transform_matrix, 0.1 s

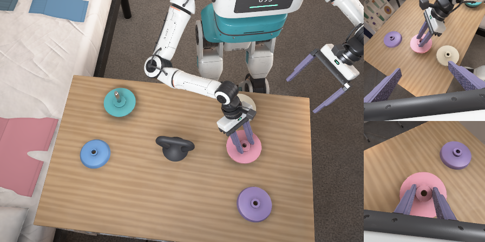R 572 -96 62, 46 30 -83, 55 -83 0, 44. L 466 89 241, 25 -52 -82, -90 -44 0, 128. Camera 920 -370 1229, -37 4 -93, 11 99 0
right matrix: 0.695 0.553 0.459 0.572 0.461 -0.833 0.304 -0.096 0.551 0.000 -0.835 0.062; gripper: 0.044
left matrix: 0.360 -0.899 0.248 0.466 -0.735 -0.438 -0.518 0.089 0.575 0.004 -0.818 0.241; gripper: 0.128

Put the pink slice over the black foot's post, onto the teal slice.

right matrix: 0.728 0.470 0.499 0.554 0.388 -0.882 0.265 -0.131 0.565 0.001 -0.825 0.101; gripper: 0.034
left matrix: 0.360 -0.899 0.250 0.465 -0.735 -0.438 -0.518 0.089 0.575 0.003 -0.818 0.241
